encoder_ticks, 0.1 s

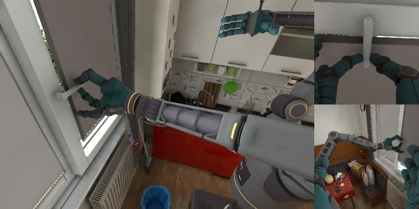R joints -9 -31 -35 114 51 87 0, 372 -277 1871, 42 91 -7, 90 -42 -10, 202, tips 0 -119 232, 37 116 235, 0 116 235, -37 116 235. L joints 31 38 45 98 0 -34 136, 1030 188 1660, 99 -15 0, 1 3 100, 13, tips 0 22 231, 37 -125 232, 0 -20 233, -37 -125 232. Torso joints 382. Camera 597 660 2013, 17 -78 -60, -96 -26 6
1946,1696,1648,3344,2623,3037,2051,202,0,-119,232,37,116,235,0,116,235,-37,116,235,2405,2484,2562,3164,2053,1660,3592,13,0,22,231,37,-125,232,0,-20,233,-37,-125,232,382

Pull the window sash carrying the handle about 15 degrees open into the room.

1947,1695,1649,3345,2623,3037,2052,202,0,-119,232,37,116,235,0,116,235,-37,116,235,2407,2482,2562,3172,2052,1647,3592,0,0,3,223,37,-124,232,0,12,219,-37,-124,232,382
